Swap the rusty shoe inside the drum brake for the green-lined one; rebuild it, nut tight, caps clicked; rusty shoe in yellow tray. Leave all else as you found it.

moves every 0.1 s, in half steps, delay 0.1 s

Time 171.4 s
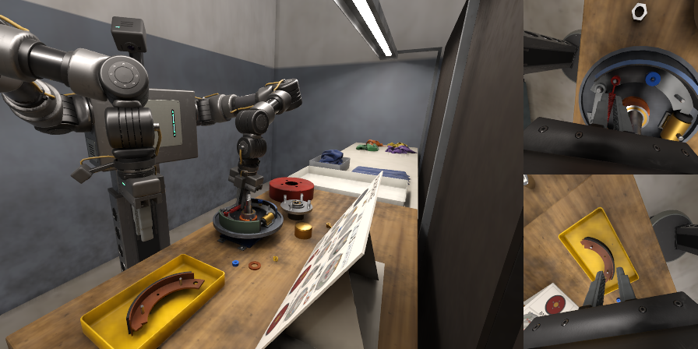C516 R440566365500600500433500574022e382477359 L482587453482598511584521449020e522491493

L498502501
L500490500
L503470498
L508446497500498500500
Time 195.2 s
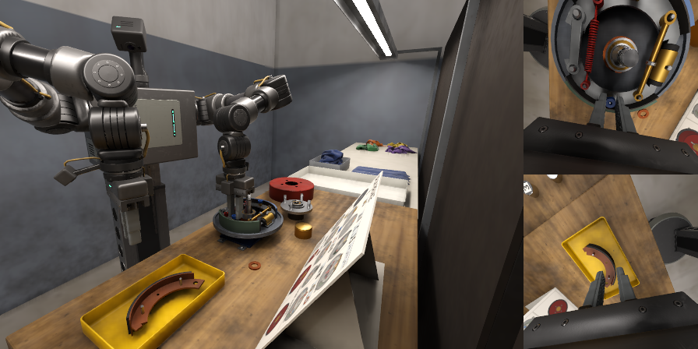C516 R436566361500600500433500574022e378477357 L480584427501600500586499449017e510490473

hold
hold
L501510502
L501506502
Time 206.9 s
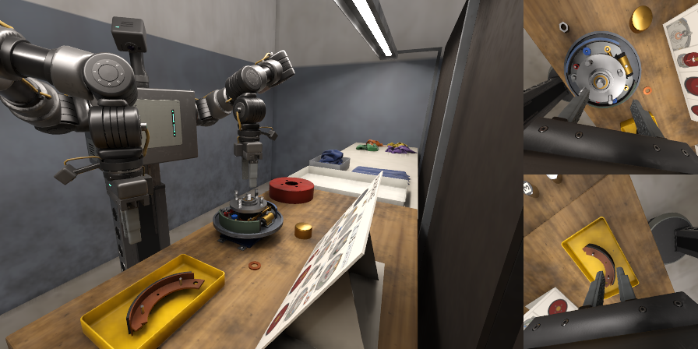C516 R436566361500600500433500574022e378477357 L491559431500600500537500407061e510471484

L517556397500466500500
L516558399499466498500
L515558402499468498500
L515568412499472498500
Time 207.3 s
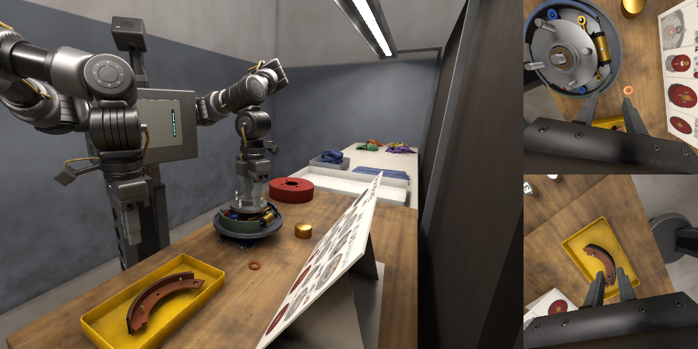C516 R436566361500600500433500574022e378477357 L494572408500600500560501420042e501483466

L513584425499476498500
L510596449499484498500
L505598475499492498500
L502586492
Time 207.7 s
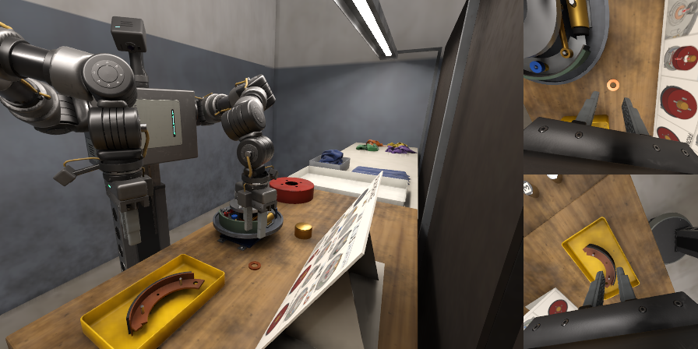C516 R436566361500600500433500574022e378477357 L496589396499600501569501428042e492499455

L502566499499498498500
L500540500e500522496
L500518500
hold
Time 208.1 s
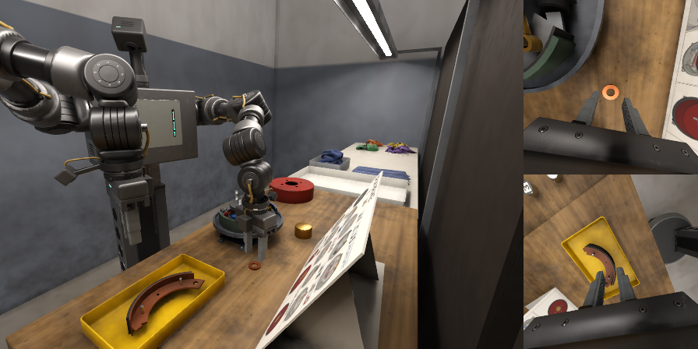C516 R436566361500600500433500574022e378477357 L496599396500600500570500428042e491505454

L500500500
L501500502
L501502502
L500514500
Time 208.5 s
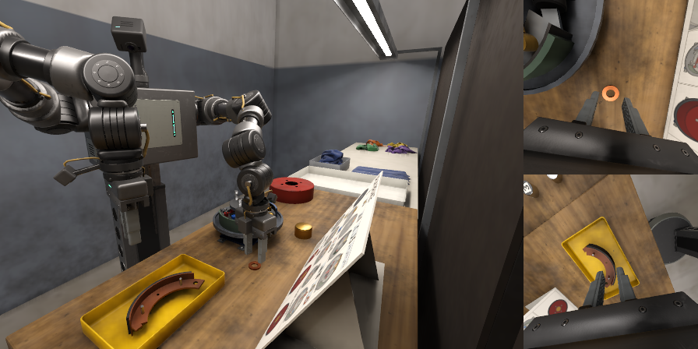C516 R436566361500600500433500574022e378477357 L496599396500600500570500428042e491505454

L498528501
L498532501
L500528500
L500518500
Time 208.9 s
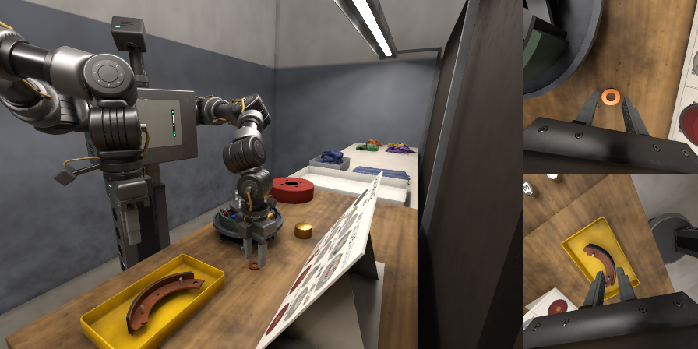C516 R436566361500600500433500574022e378477357 L496604396500600500570500428042e491509453

hold
hold
hold
L500498500500500500460
L500498500500500500460
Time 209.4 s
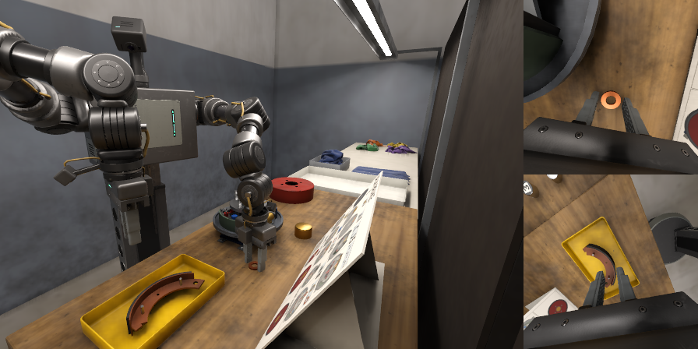C516 R436566361500600500433500574022e378477357 L496605396500600500570500428042e490510453

L500500500500500500460
L500500500500500500490
L500500500500500500490
L500500500500500500490
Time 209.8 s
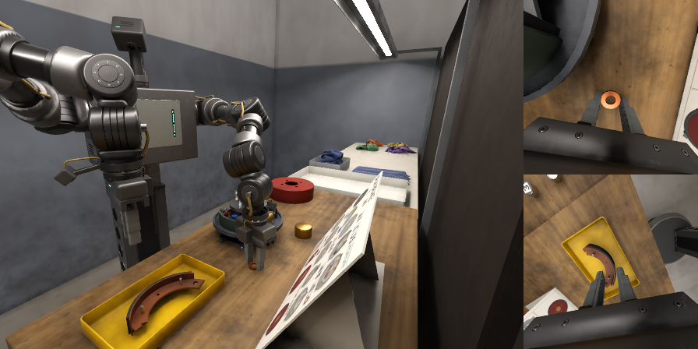C516 R436566361500600500433500574022e378477357 L496605396500600500570500428033e490510453

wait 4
L498480501
L498456501
L501430502
L501414502
L500404507
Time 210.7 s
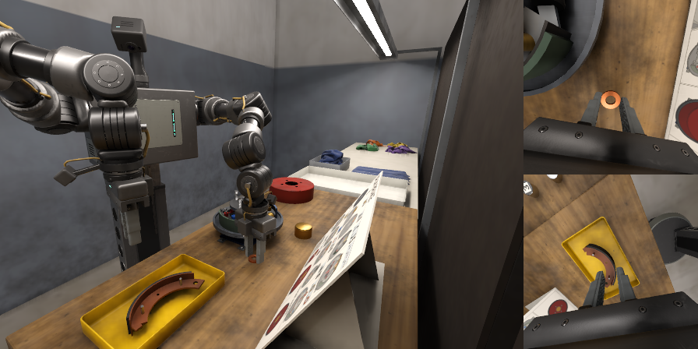C516 R436566361500600500433500574022e378477357 L496593396500600500570500428033e492501455

L496402517e516426525
L493410540e533422543
L491422563
L489440586
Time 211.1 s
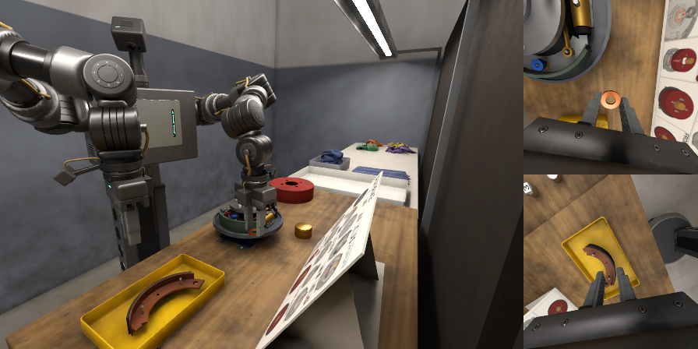C516 R436566361500600500433500574022e378477357 L495575403501600500570499428033e499486463

L486454597
L485460602e551450583
L484462605501500502500e540442584
L484462605e535448584
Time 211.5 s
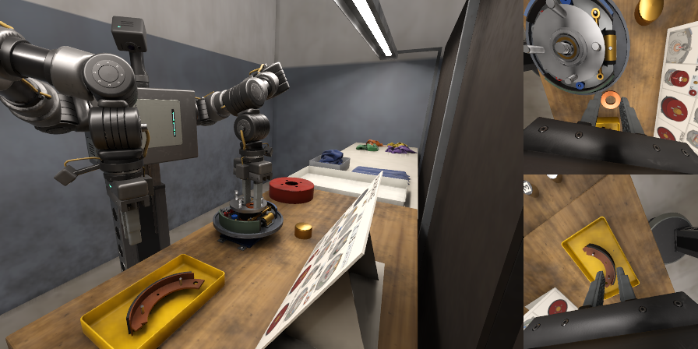C516 R436566361500600500433500574022e378477357 L493567421501600499570499428033e509476479

L482468602
L485490588
L489514569
L495532541
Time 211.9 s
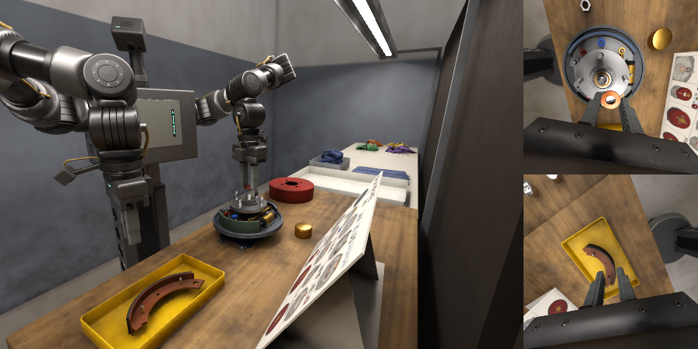C516 R436566361500600500433500574022e378477357 L490563439500600499570499428033e516472492

L498536516
L498524501
hold
hold
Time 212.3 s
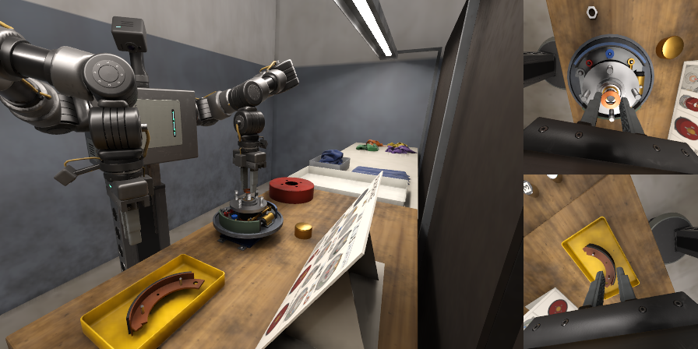C516 R436566361500600500433500574022e378477357 L489568443500600500570500428033e517476492

hold
hold
L500502500
L500506500
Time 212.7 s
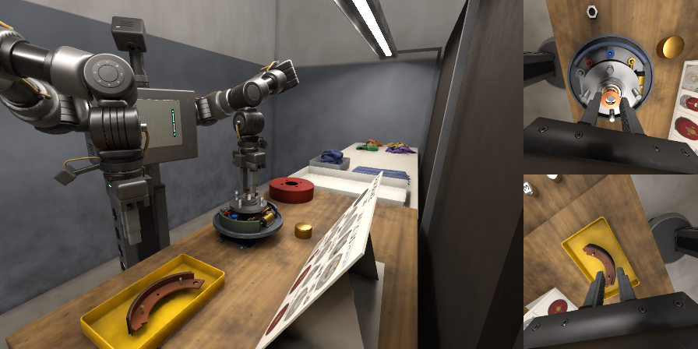C516 R436566361500600500433500574022e378477357 L489568443500600500570500428033e517476492

L500512500
L500518500
L500522500
L500524500
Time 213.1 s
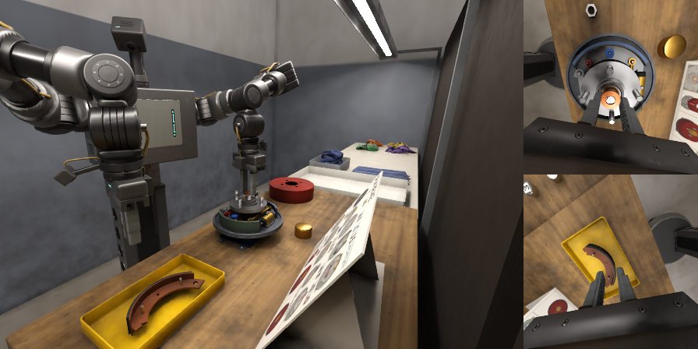C516 R436566361500600500433500574022e378477357 L489571443500600500570500428033e518478491

L500520500
L500516500
hold
hold
